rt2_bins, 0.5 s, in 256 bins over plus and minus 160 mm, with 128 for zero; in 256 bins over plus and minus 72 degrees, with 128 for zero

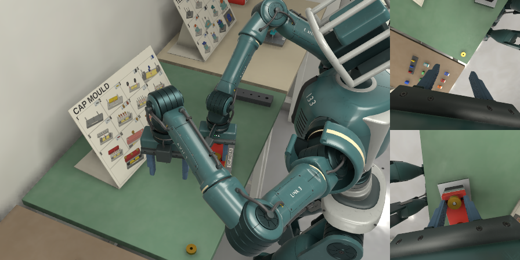R 358 103 102, 0 1 -100, 96 28 0, 39. L 379 380 302, 0 0 -100, -97 -25 0, 68. Base. Camera 61 967 1046, 29 -68 -68, -92 -40 1

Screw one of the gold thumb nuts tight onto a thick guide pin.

0 128 128 128 128 127 229 165 128 128 128 128 128 128 97 128 128 128
